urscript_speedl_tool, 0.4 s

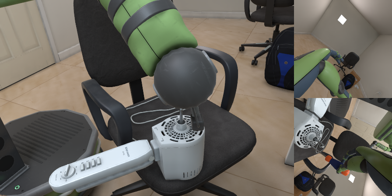R 99 216 497, 65 18 74, -76 23 61, 21, tips 26 49 145, 23 87 145, 5 82 146. L -294 -27 1281, 96 27 -11, -15 12 -98, 118, tips 15 27 141, 23 -110 144, 6 -110 144. Camera 987, -5 52 86, 100 10 0

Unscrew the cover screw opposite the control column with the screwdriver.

speedl(in_tool([-0.019, -0.001, -0.012, 0.56, 0.13, 0.12]), a=5) # right
rq_move(243) # right
set_thumb([0.000, 0.000, 0.000]) # right
set_index([0.000, 0.000, 0.000]) # right
set_middle([0.000, 0.000, 0.000]) # right
speedl(in_tool([0.000, 0.000, 0.000, 0.00, 0.00, 0.00]), a=5) # left
rq_move(0) # left
set_thumb([0.000, 0.000, 0.000]) # left
set_index([0.000, 0.000, 0.000]) # left
set_middle([0.000, 0.000, 0.000]) # left
